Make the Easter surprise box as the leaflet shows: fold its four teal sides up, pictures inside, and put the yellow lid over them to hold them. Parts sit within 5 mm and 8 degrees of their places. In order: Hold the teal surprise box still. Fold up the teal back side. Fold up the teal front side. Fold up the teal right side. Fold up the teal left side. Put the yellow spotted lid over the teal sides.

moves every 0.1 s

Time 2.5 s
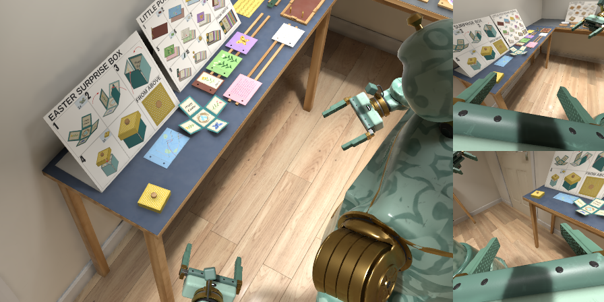C553 R580815499413539469463492593110e658756463 L496801397507534594595525483110e545761302

hold
R500501501502500499500 L499500501500500502500
R499503502504499499500 L497502502499500504500
R497507505509497497500 L493504505497501509500
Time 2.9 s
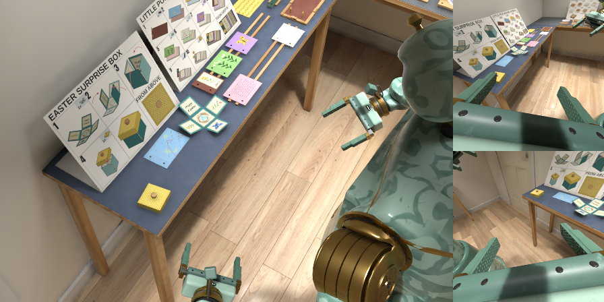C553 R580816500414541470462489592110e658756463 L495802398506535593594529483110e545761302

R494511509514496496500 L489506508496502514500
R492514514520495494500 L484508511495502520500
R492516519525493492500 L480508513494503525500
R491515523529492492500 L477507514493503529500
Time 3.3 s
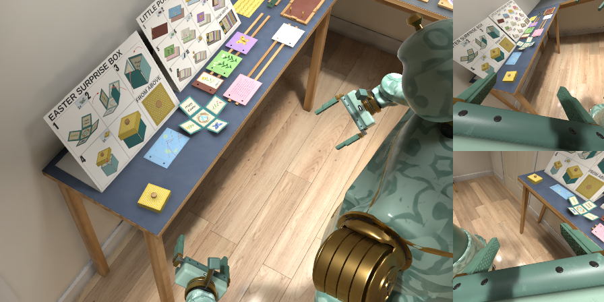C553 R577822505420554475454470583110e654757464 L490805402500542591583550477110e543763307

R491513526531491492500 L475505514493504530500
R491509528531490492500 L475502515493504531500
R491506529531490493500 L475499514493504531500e498506520
R491502530531490493500 L475496514493504531500
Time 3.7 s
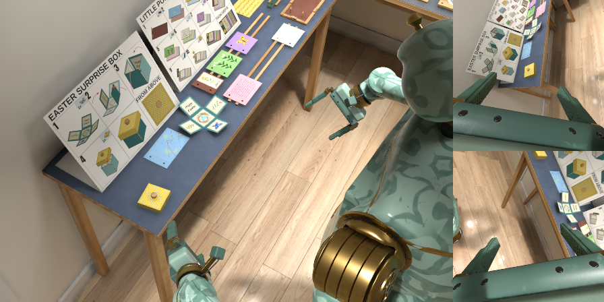C553 R573826517428569492439443556110e650758467 L479806408485548587552578466110e541766315

R490499530531489493500 L475493514493505531500
R490495531530489494500 L476490515494505531500
R488492531530489494500 L476488515494505531500
R488489530531489494500 L478485515494505530500
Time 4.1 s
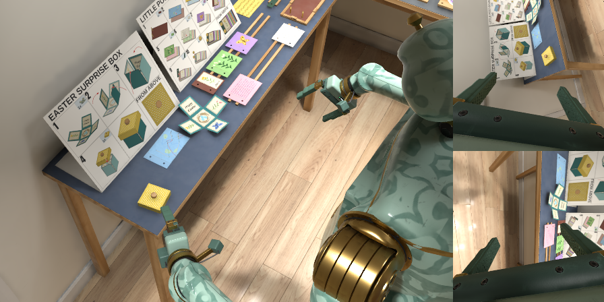C553 R568824531435574515427433511110e646758469 L467802415469545584505589454110e538767321

R487485530531488495500 L480483515495505530500
R486482528530488495500 L481481516495505531500
R484479527530488494500 L482479516495505531500
R483477525530488494500 L484477516495505531500
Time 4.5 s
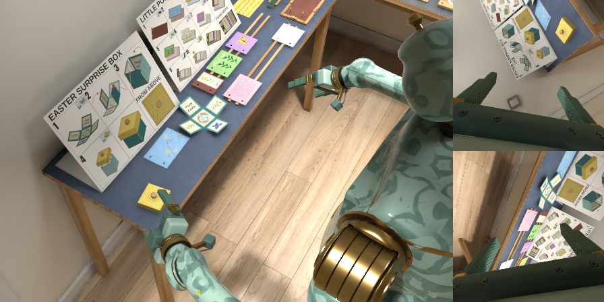C553 R562818541435569532424441474110e642758471 L460795421459537583468580449110e534767325

R482474523530488495500 L487476516495506530500
R482472520530488496500e494500503 L489474517495506530500
R481470518530487496500 L491473517495506531500
R479468515530487495500 L493472517496506531500
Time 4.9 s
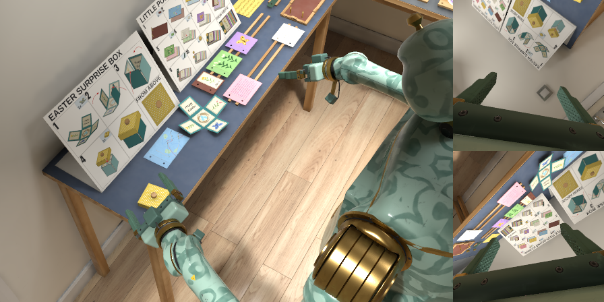C553 R553805551431554548430469435110e640757473 L455783429453522585430549449110e527765326

R479467513531488495500 L495471517496506531491
R478466509530488496500 L498471517496506531500
R478464506530487496500 L501471517497506531492
R477463503530487496500 L503472517497506530500
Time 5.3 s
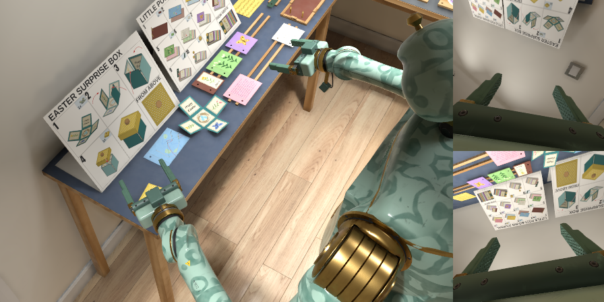C553 R544791555424536555443506418110e639754478 L454771437454506589412510454093e517761326

R477465499530487496500 L505472517497506530493
R476465496530487496500 L508472517497506531500
R477465493530488496500 L511473517497506531492
R478465489530488497500 L513475516498506531500
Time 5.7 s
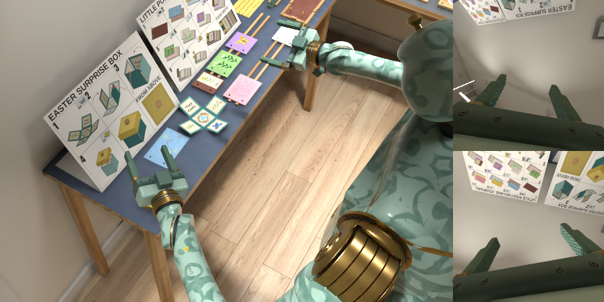C553 R534776553416517552460546420110e637750483 L457760444463492592413468462078e509757328

R478465486530487497500 L515476516498507531492
R479468483530487497500 L517478515498507531500
R479470481530487497500 L518479514498507531493
R480472477530487498500 L520481514499507531500
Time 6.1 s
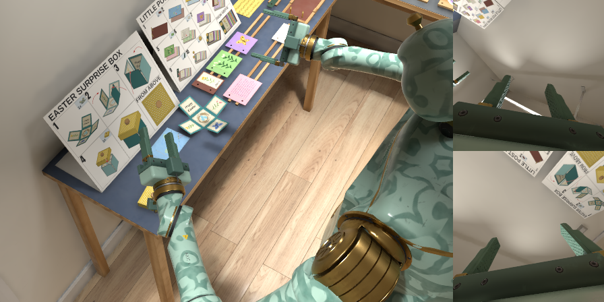C553 R525763546408501539476578442110e636746488 L464751451478481596433431472063e501752330

R482473475530487498500 L521482513499507531492
R483476472530487498500 L522485512499507531500
R484477471531487498500 L523488510499507530493
R485481469530486499500 L524491510500508530500e484485507
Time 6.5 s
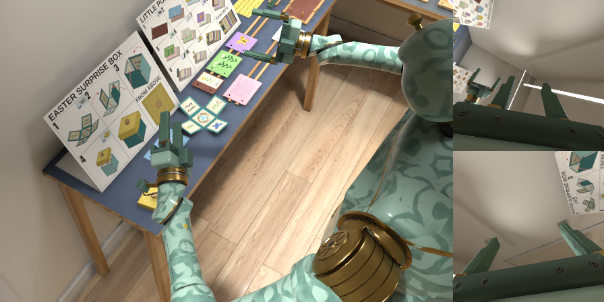C553 R518754535402491519487597478110e634743492 L473745456497478597467408478048e496747333

R487484468530486499500 L525493509500508531492
R489487467530486499500 L524495508500508531500
R491490466530486499500 L524498506500509530492
R493493466530486499500 L524501505500509530500
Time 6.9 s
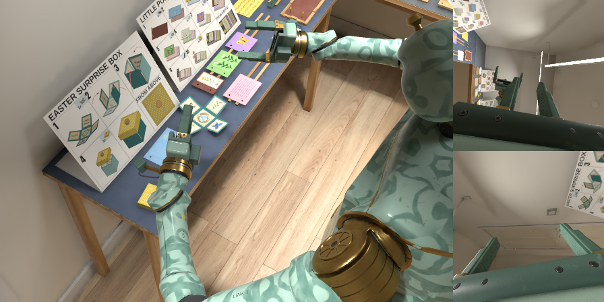C553 R513749523401489497489598514110e632739496 L482743459516480597503402480032e490742336

R494496466530485499500 L523504504500510530493
R496500466529485500500e494485510 L522506502500510530500
R499503467529485500500e494486510 L520509501500510530492
R501506469529484500500 L519512500500511530500
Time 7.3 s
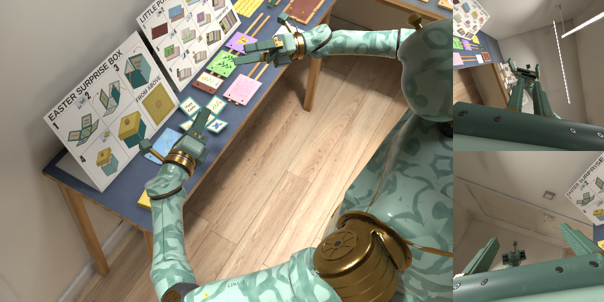C553 R512749507405498470481582555110e630733499 L492747460537494593546414476017e486735339

R503509470529483499500 L517514498499512530483
R505511472528483499500 L514515497499512530500
R507513475528483499500 L512517495500512529500
R510516478528483499500 L509519494500513529500
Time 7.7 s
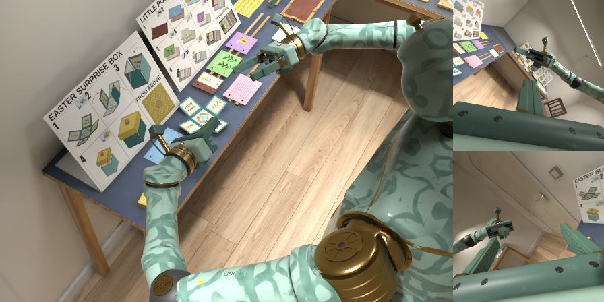C553 R514754497414515450465554576110e628729502 L498754459551514585573440466000e482729343

R512518480528482499500 L506520493499513529500
R514520483528481498500 L503521491498514529500
R515521487527481498500 L500522490497514529500
R516522491527481497500 L495522488497514528500
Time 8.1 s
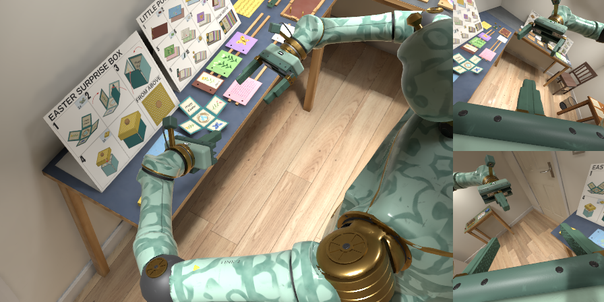C553 R519761491428536441447527581110e626723505 L499762456556536575583468453000e478721346

R518522495526481497500 L492521487497515527500e493477509
R518520499523483497500 L490519487496514524500e494478509
R516516501519485496500 L489516489496511520500e495481508
R512511502514489497500 L491512491497508514500
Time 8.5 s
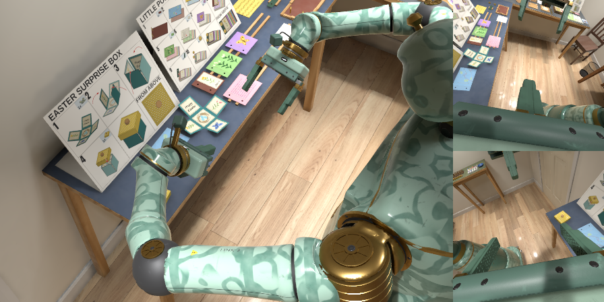C553 R526770490446560441427503569110e624718507 L494770451552560561578496438000e476713349

R508507502509493498500 L494507494498505509500
R504504501504496498500 L497503497499503505500
hold
hold
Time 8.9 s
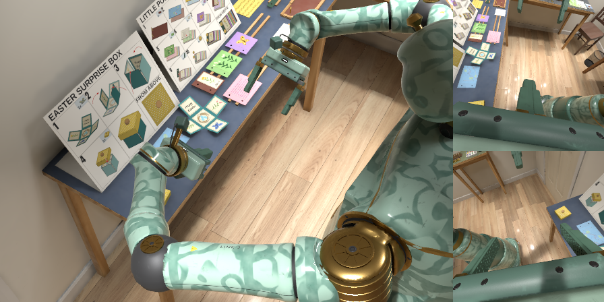C553 R528772490450564442424500565110e623717508 L493772450550564558576500435000e475711350

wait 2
R501499499 L501499499
L502499499
R501499499
hold
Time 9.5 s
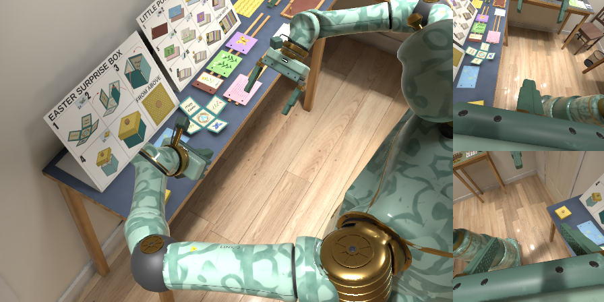C553 R528772490450564442424500565110e623717508 L493772449550564558576500435000e475711350

L500499500
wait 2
B501499500
B504498500
B506496500
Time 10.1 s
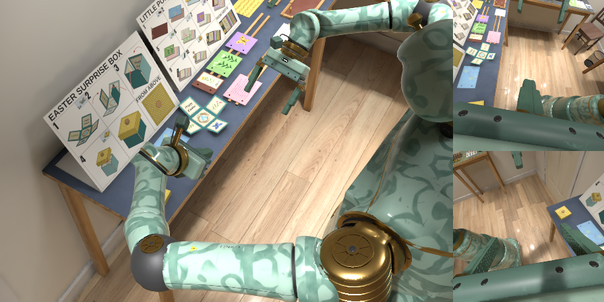C553 R528771490450564442424500565110e623717508 L493771450550564558576500435000e475711351

B509494500
B511492500
B514491500
B516490499
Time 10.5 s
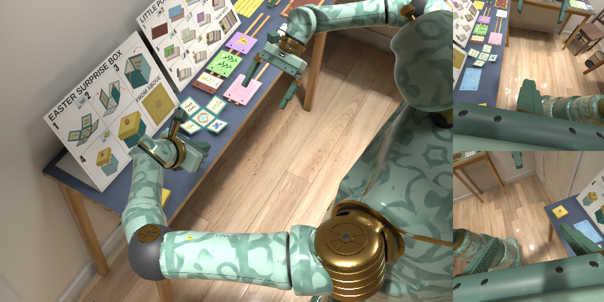C553 R526771495450564442424500565110e622717514 L492771454550564558576500435000e473711356

B518488499
B520487500
B522486500
B523484499
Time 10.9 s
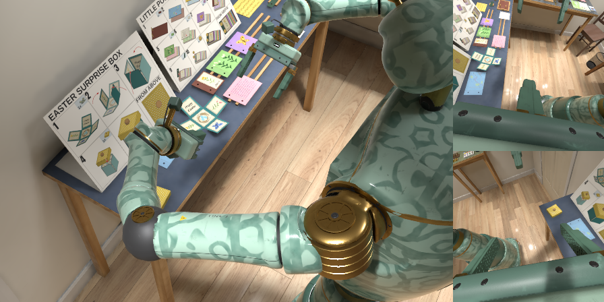C553 R523771504450564442424500565110e618717523 L489771463550564558576500435000e470711365

B525483499
B527483500
B528482500
B528481499
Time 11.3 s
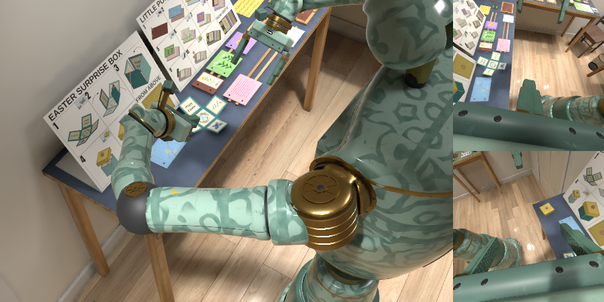C553 R519771517450564442424500565110e614717535 L484771477550564558576500435000e466711378

B529481499
B529481499
B529480500
B530480500
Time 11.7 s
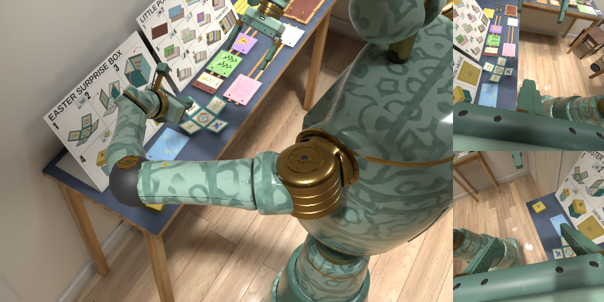C553 R515771531450564442425500566110e610717549 L480771491551564558575500434000e461711392

B530481499
B529481499
B528481499
B527482500
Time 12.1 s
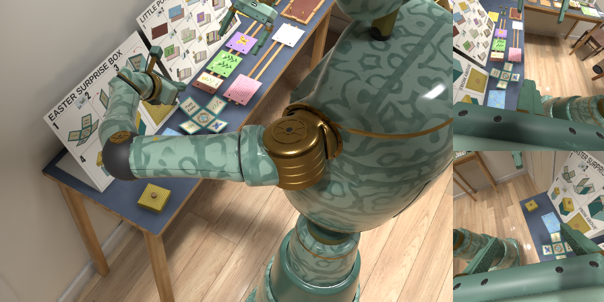C553 R510772545450564442425501566110e606717562 L475772505551564558575500434000e457711406

B526483500
B525484500
R500500499 B524485499
B522485499
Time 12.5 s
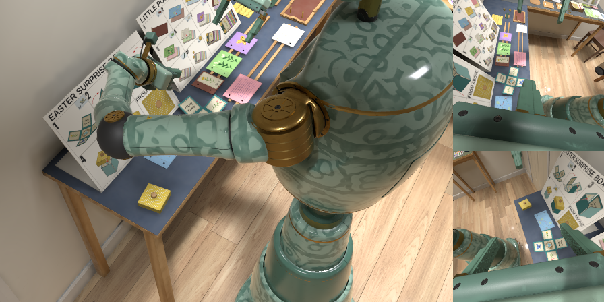C553 R506772557450564442425501566110e602717574 L471772517551564558575500434000e452711417

B520486499
B518488500
B516490500
B513491500
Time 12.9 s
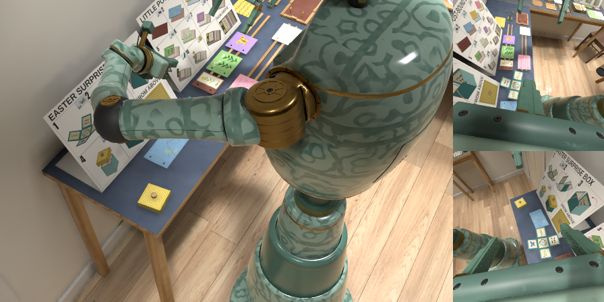C553 R503772566450564442425501566110e599717583 L468771526551564558575500434000e449711426

B511493500
B509495500
B506496500
B503497500
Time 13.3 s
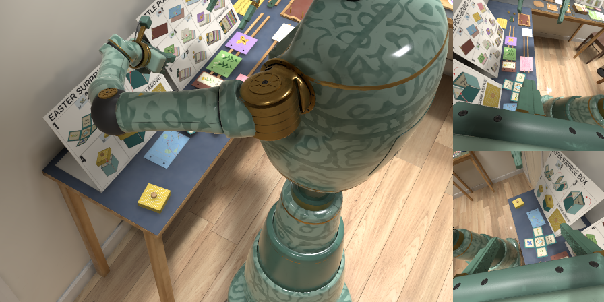C553 R502772570450564442425501566110e598717587 L467772530551564558575500434000e448711431

hold
hold
hold
hold
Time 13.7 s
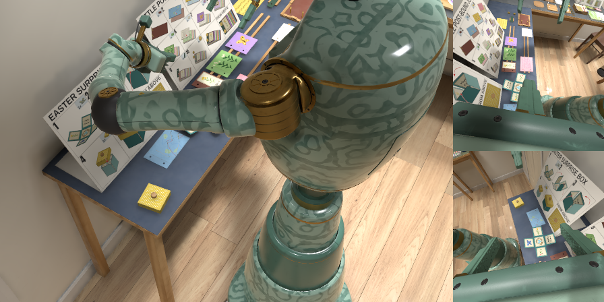C553 R502772571450564442425500566110e598717588 L467771531551564558575500434000e448711431

hold
hold
hold
hold
R500501499 L500501500
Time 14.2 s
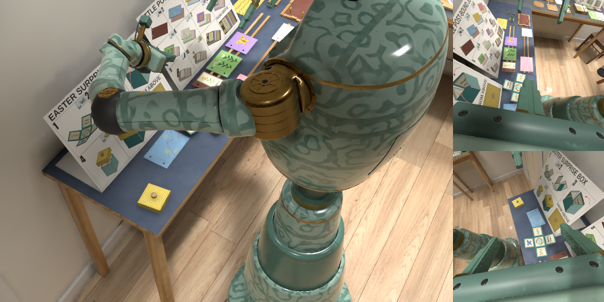C553 R502772571450564442425500566110e598717588 L467771531551564558575500434000e448711431

R500505500e500507499 L500505500e500509499
R500510500e501514499 L501510500e501516498
R501515500e501519499 L501515499e500521498
R500518500e501521500 L500518499e500522498
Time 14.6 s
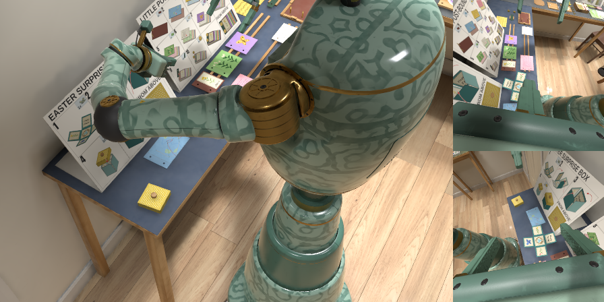C553 R502777571450564442425501566110e598722587 L467777531551564558575500434000e448716431

R500522500e500525500 L500522499e500526499
R500526500e500527499 L500526500e501529500
R500525499e500526499 L500526500e501528500
R500522500e500523500 L500522500e500525500
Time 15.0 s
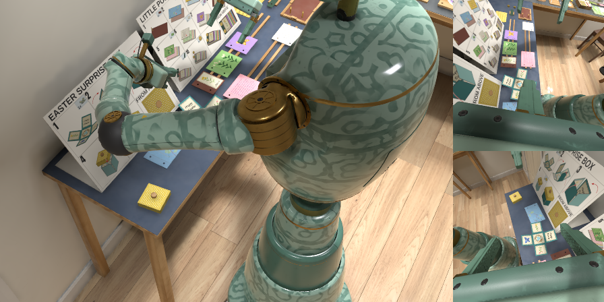C553 R502787571450564442425501566110e598732587 L467787531551564558575500434000e449728430

R501520499e501522501 L501520499e499523499
R501521500e501523501 L501521499e499523499
R500522500e500523501 L500522500e499524500
R500522500e500523501 L500522500e499525500
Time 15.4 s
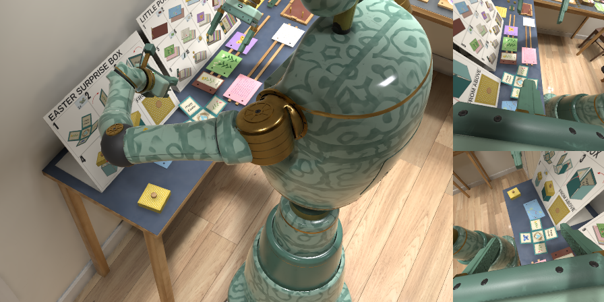C553 R502796571450564442425501566110e598742587 L467796531551564558575500434000e448738430

R500521499e501523501 L500521500e499524499
R501521499e501523501 L500522499e499524499
R500520500e500522501 L500521499e498523500
R500520500e500522501 L501520500e498523500
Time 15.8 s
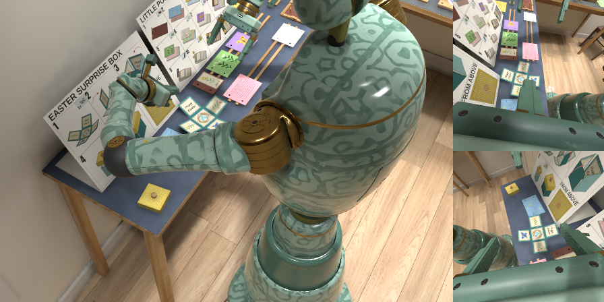C553 R502804571450564442425501566110e598751587 L467804530551564558575500434000e448748430

R500520500e500522501 L500519500e498522500
R501520500e501521501 L500520500e498522500
R501519500e501521502 L500519500e498521500
R500519499e500521502 L501519500e497522500
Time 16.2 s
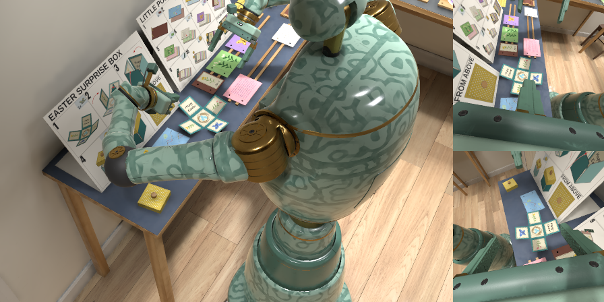C553 R502814571450564442425501566110e598760588 L467814531551564558575500434000e447757429

R500521499e500522502 L501520499e497523499
R500521500e500523502 L500521499e497524499
R501521500e501523502 L500522500e497524500
R501521499e501523502 L500521500e497524500
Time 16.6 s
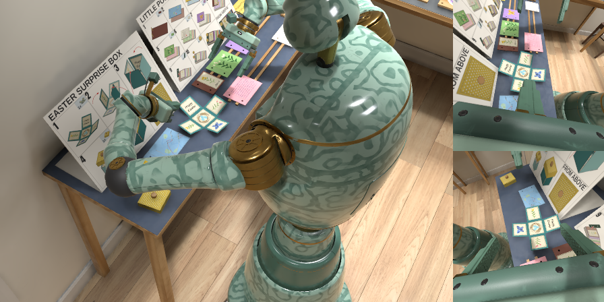C553 R502823571450564442425501566110e598769589 L467823531551564558575500434000e445766429

R500521500e500523502 L501521500e497524500
R500521500e500523502 L501521499e497524499
R500520500e500522502 L500521499e497524499
R500520499e501522502 L500520500e497523500
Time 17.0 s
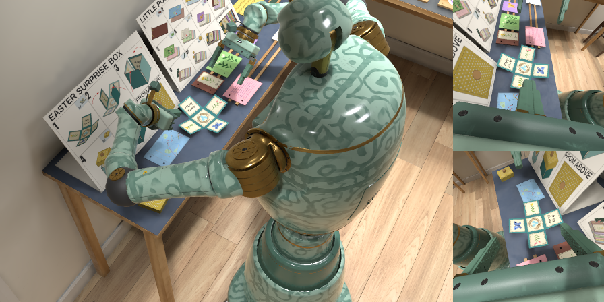C553 R502831571450564442425501566110e599779590 L467831531551564558575500434000e444776429

R500519499e501522502 L500519500e496523500
R500518500e501522503 L500518500e496523499
R501515500e502520504 L501515499e495522498
R501511500e502517503 L501511499e496518498
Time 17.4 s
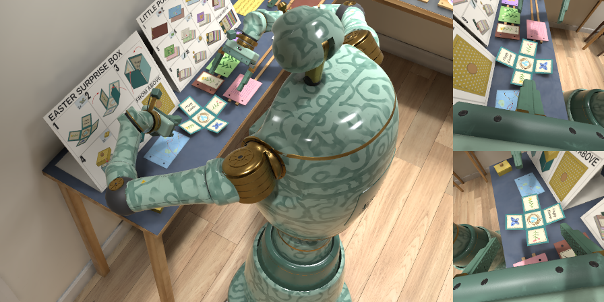C553 R502839571450564442425501566110e599788591 L467839530551564558575500434000e442786428

R500506500e501511501 L501506500e498512499
L500502500e500506500
hold
hold
R500501499 L501501501
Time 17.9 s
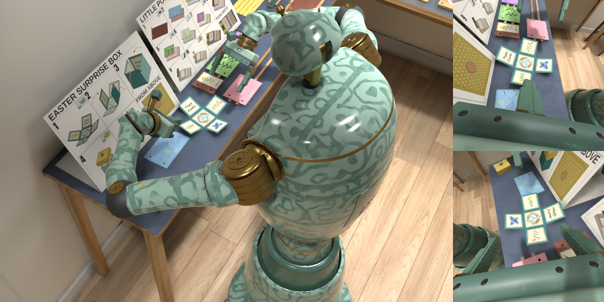C553 R502839571450564442425501566110e600791591 L467839531551564558575500434000e442789428

R496501498499500499500 L505505506
R490501496497500497500 L510511512501500499500
R482502494495501495500 L515519521502501498500
R476503492494501493500 L519525528503501497500
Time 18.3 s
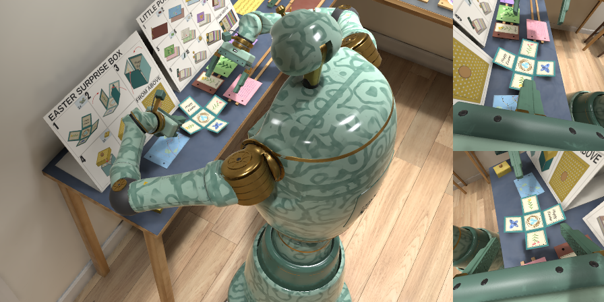C553 R498840569452564440425506566110e594792591 L470844536552562558575500434000e444793433

R471504491493501491500 L522528531504500497500
R469503491492501490500 L521528529503500498500
R470504491492501490500 L516524522502500499500
R472505493492501491500 L511520515
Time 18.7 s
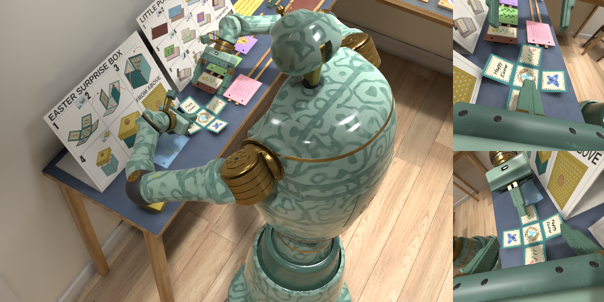C553 R487841566459563434427522565110e577795589 L478854546555558560574499433000e451802445

R478506495494501493500 L506516508501499500500
R484507498495501494500 L504513504
R488510500496500495500 L502510502
R490513501496500495500 L502507501
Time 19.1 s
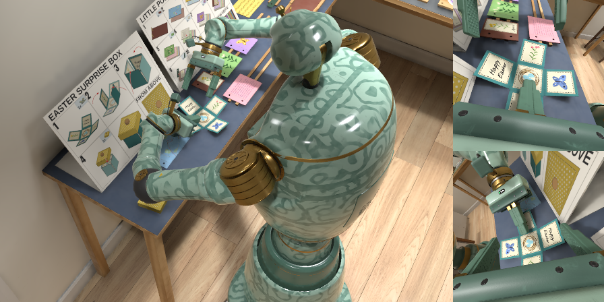C553 R478845564466560428431536563110e564795585 L480861550555557561574500433000e455805448

R491513501496500496500 L500506500
R494512501497500497500 L500505500
R497507500
R499503500
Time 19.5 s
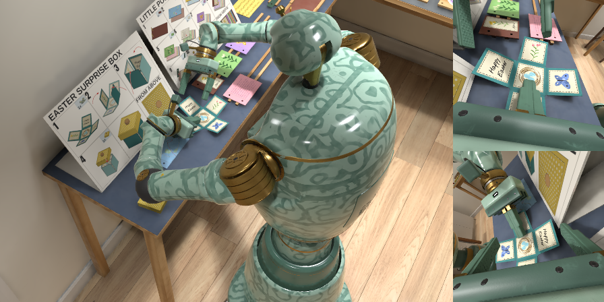C553 R475850565468558425433542561110e557796581 L480862550555557561575500433000e456806448

hold
hold
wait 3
R500500501
hold
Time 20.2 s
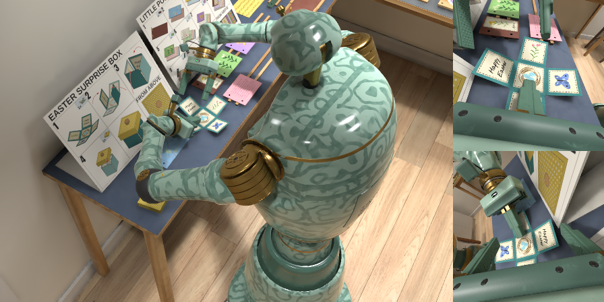C553 R475850565468558425433542561110e557796581 L481862550555557561575500433000e456806448

hold
hold
R501504499500501499500
R502509498
R503511496
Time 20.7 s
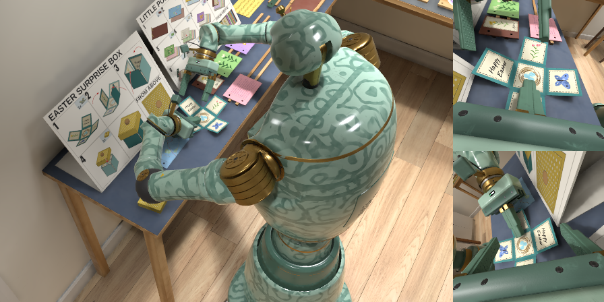C553 R475851565468559425434542562110e557797581 L481862550555557561575500433000e456806448

R503509496
R503507496
R504504496
R504501497
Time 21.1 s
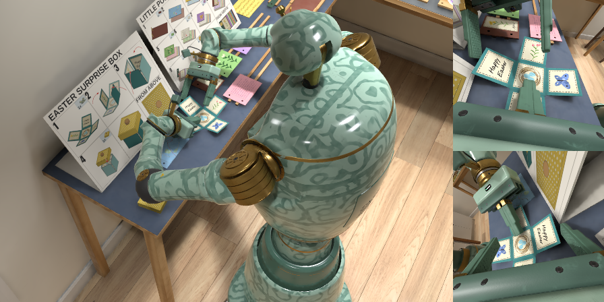C553 R477855563468559425434542562110e558799580 L481862550555557561575500433000e456806448

R503498498
R502495498
R503493497
R504493496501500502500
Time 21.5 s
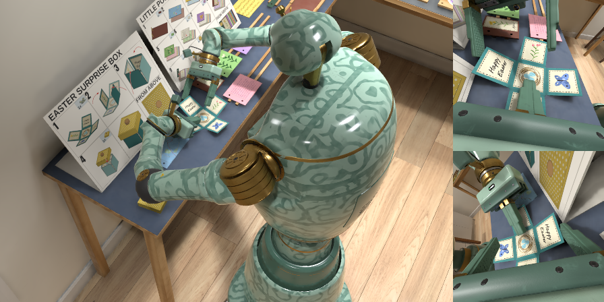C553 R478853562468559426434542562110e561799582 L480862550555557561575500433000e456806448

R505493495503500504500
R505494493504500505500
R506495492505500506500
R508496490507500507500
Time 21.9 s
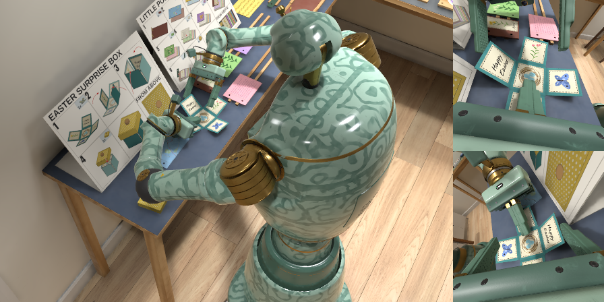C553 R480851560464561429431534564110e568799584 L481862550555557561575500433000e456806448

R510497488508500509500
R512500485508500510500
R514502484509500510500
R515504484509500510500
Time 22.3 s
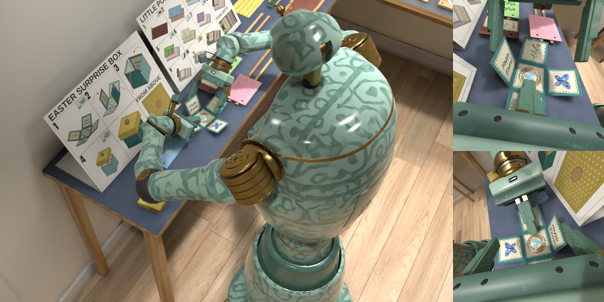C553 R484851554456564437428516567110e579801586 L481862550555557561575500433000e456806448

R516504485509500510500
R515506486509500510500
R514506487508500510500
R510507490508499510500
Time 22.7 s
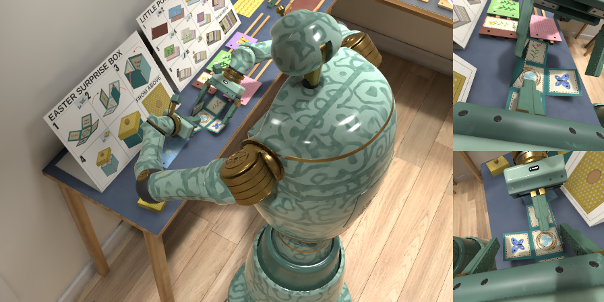C553 R490853549447565445427499568110e590802586 L481862550555557561575500433000e456806448

R506507494509500510500
R503507497510500510500
R501506499510500510500
R499504500507500508500
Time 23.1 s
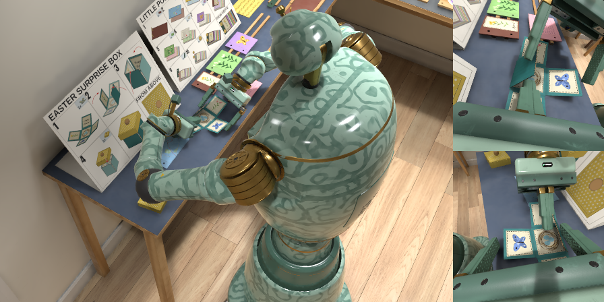C553 R492856547438563453428479566110e595804585 L481862550555557561575500433000e456806448

R499503501504500504500
R498501502501500502500
R498500502
R498499502500500500500
